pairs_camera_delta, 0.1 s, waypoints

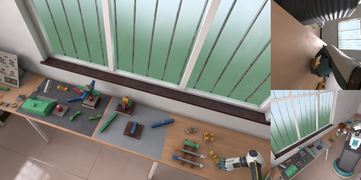R 590 506 1183, -35 9 93, -85 38 -36, 22, tips 15 21 124, 15 72 125, 6 43 74, -10 40 66, -22 39 60. Base. Camera 1228, 4 -64 -77

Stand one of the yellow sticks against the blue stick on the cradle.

position x=+0 y=+0 z=+1 rotation rx=+0.0 ry=+0.1 rz=+0.0 grip=-10 thumb thumb_x=+0 thumb_y=+8 thumb_z=+0 index index_x=+0 index_y=-5 index_z=+0 middle middle_x=+0 middle_y=+0 middle_z=+0 ring ring_x=+0 ring_y=+0 ring_z=+0 little little_x=+1 little_y=+1 little_z=-1 | base forward=+0 left=-1 turn_left=+0.0
